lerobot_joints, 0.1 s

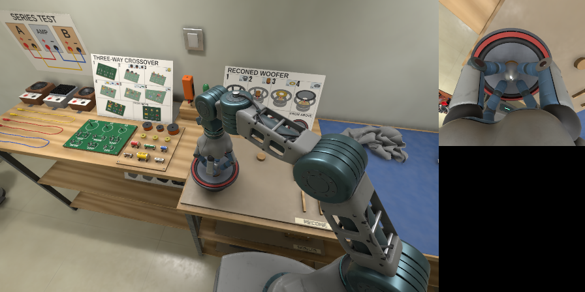R joints 60 -118 40 58 0 82 151, 404 262 112, 0 0 -100, -6 -100 0, 38, tips 0 -30 157, 27 0 157, 0 27 156, -28 0 157. Torso joints 535. Base. Camera 17 177 655, 66 12 -75, 18 -98 0
{"j1.pos": 60.5, "j2.pos": -117.6, "j3.pos": 39.6, "j4.pos": 57.9, "j5.pos": -0.1, "j6.pos": 82.4, "j7.pos": 150.7, "grip.pos": 23, "thumb_x.pos": 0.0, "thumb_y.pos": -29.7, "thumb_z.pos": 156.6, "index_x.pos": 27.5, "index_y.pos": 0.0, "index_z.pos": 156.6, "middle_x.pos": 0.0, "middle_y.pos": 26.8, "middle_z.pos": 156.3, "ring_x.pos": -28.3, "ring_y.pos": 0.0, "ring_z.pos": 156.8, "t1.pos": 534.7, "forward.pos": 0.0, "left.pos": 0.0, "turn_left.pos": 0.0}

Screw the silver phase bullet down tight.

{"j1.pos": 56.1, "j2.pos": -114.2, "j3.pos": 31.8, "j4.pos": 63.8, "j5.pos": -0.5, "j6.pos": 82.4, "j7.pos": 152.0, "grip.pos": 34, "thumb_x.pos": 0.0, "thumb_y.pos": -37.2, "thumb_z.pos": 157.0, "index_x.pos": 37.1, "index_y.pos": 0.0, "index_z.pos": 156.6, "middle_x.pos": 0.0, "middle_y.pos": 37.1, "middle_z.pos": 156.8, "ring_x.pos": -37.7, "ring_y.pos": 0.0, "ring_z.pos": 157.3, "t1.pos": 534.9, "forward.pos": -0.1, "left.pos": 0.0, "turn_left.pos": 0.0}
